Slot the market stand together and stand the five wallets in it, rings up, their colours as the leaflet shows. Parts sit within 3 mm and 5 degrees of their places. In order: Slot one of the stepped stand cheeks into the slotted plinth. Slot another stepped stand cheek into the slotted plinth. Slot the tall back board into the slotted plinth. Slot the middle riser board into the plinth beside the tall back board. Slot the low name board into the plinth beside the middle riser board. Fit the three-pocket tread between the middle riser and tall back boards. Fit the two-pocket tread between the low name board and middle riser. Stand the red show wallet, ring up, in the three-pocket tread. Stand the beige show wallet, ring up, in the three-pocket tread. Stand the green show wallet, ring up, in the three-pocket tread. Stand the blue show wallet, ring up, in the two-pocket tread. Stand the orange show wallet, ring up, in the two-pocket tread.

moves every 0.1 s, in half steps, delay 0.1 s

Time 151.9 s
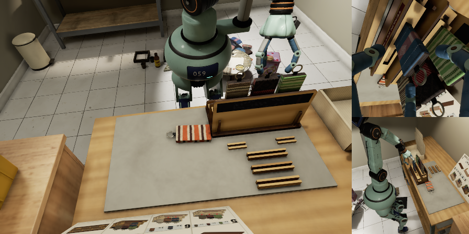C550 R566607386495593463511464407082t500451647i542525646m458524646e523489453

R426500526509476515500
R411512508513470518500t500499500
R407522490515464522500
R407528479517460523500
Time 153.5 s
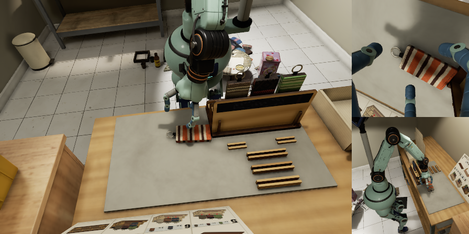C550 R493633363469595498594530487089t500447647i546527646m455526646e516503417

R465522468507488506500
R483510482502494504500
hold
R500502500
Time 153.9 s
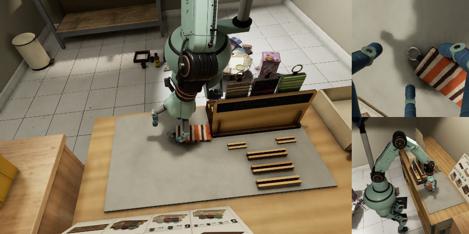C550 R485638356466594501594534499089t500447647i546527646m455526646e513510408

hold
hold
hold
R497510499
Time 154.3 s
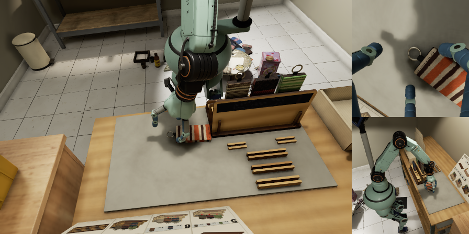C550 R485638356466594501594534500089t500447647i546527646m455526646e513510408

R496522500499502498500
R497528499
R499530498
R500526500
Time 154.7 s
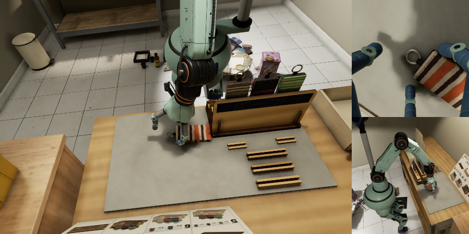C550 R484643356466594501594534499089t500447647i546527646m455526646e513512406

R500520500
hold
hold
hold
R502504499t500511500i491495501m505498501
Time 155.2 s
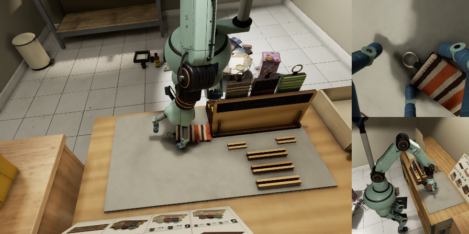C550 R485647356467594501594534499089t500447647i546526646m455526646e512514403

hold
R503504501t500505499i491496500m505498500
R503504501t500503500m505499500
R504504500m505499500
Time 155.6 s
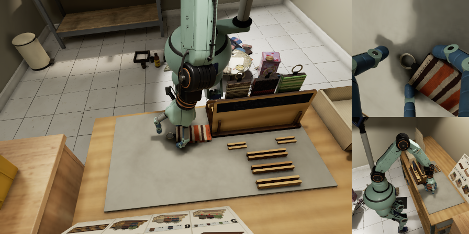C550 R485647356467594501594533498075t500456646i538521647m457523646e513514403

R504504500i499501500m505499500
Rt500502500i496499500
R501502502t500505499i491497499m509498499
R499496503500502496500t500508498i487494498m513495498
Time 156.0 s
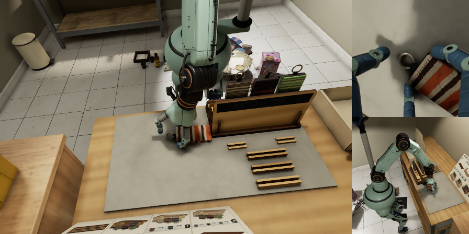C550 R486647356466594500594534498072t500458647i538520646m458521646e513515403

R498488501500500491500t500499500i499501500m505500500
R497478499500500487500m505501501
R498474501501500482500i500504500m506502500
R498472501500500480500m506501500
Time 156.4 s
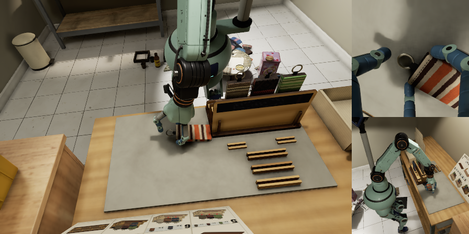C550 R486645356472596501596528498068t500460646i538519646m461521647e511513405

R500472500499500478500t500499500i498502500
R504470500499500478500i497502500m505500500
R509470500501500478500i496501500m505499500
R513470499499500474500i495500500
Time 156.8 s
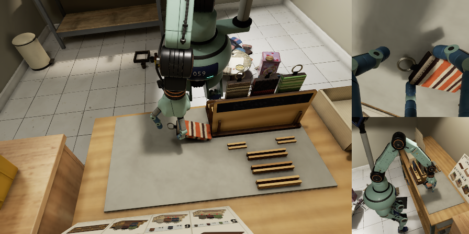C550 R486637356489599500599511498071t500458647i539522647m463522647e508509410

R518470501499500470500
R526468499499498465500i494500500m505499499
R534470497500498462500i494500500m505499499
R544476499499500461500i494499499
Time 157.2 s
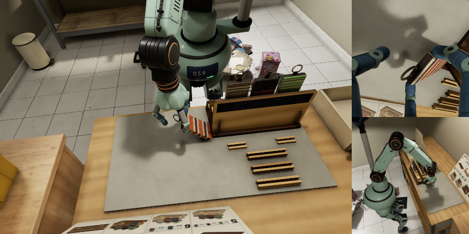C550 R492630356513599500599487498070t500458647i538522647m463521647e505506414

R547478500499500461500
R520466504498506472500i494499499
R488454517501514488500m506500499
R478442548506526499500
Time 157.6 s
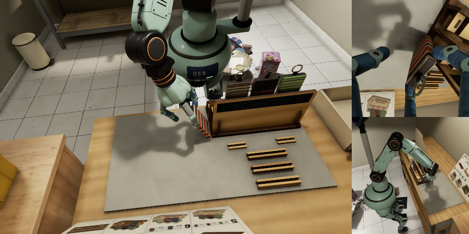C550 R498623357535594498594465495069t500458647i537522647m463521647e502505416

R485440577509540505500
R502444594508552507500
R519448599510558507500i494499499
R539456594509562505500
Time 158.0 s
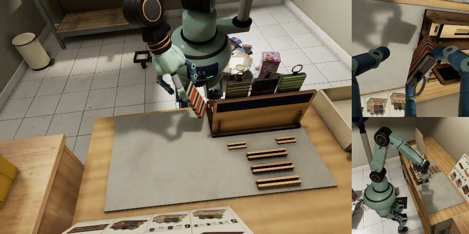C550 R497611373530595492588469463068t500458647i536522647m464521646e507495434

R554460587509566505500i495498499
R563470574508562503500
R569478558505558502500
R570488541504550500500i496499500
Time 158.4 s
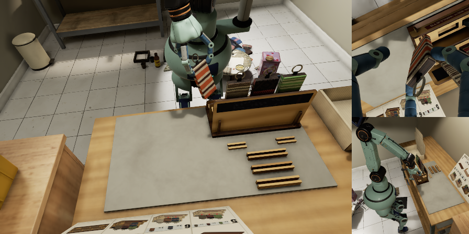C550 R508603391521597484561474425067t500458647i536520646m465521646e520487461

R569494525504544498500m504499499
R567500511501538497500m503499500
R566504500501534497500i497500500
R563508493501532497500
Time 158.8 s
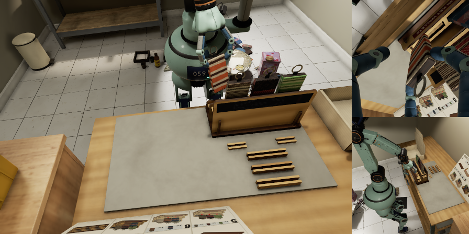C550 R523602395514597479533475409066t500458647i535520647m465521646e520487477

R561512485498530496500m502499500
R559514479498526496500
R555514477498522496500i498501499
R543512478499516498500i499501499m502500499
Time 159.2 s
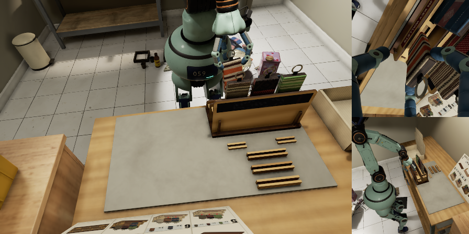C550 R537604392511596476513475404066t500458647i535520647m465520647e516487473

R529508482499510498500m502501499
R515504491m502501499
hold
Ri498499500m502500500
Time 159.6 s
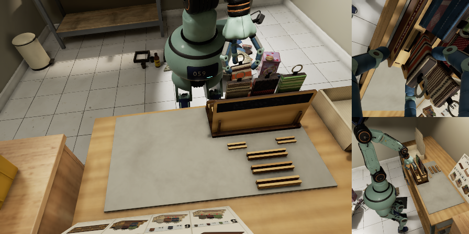C550 R542606389510596475506474404068t500458647i537522646m464521646e516487466

hold
Ri497499500
hold
Ri496499500
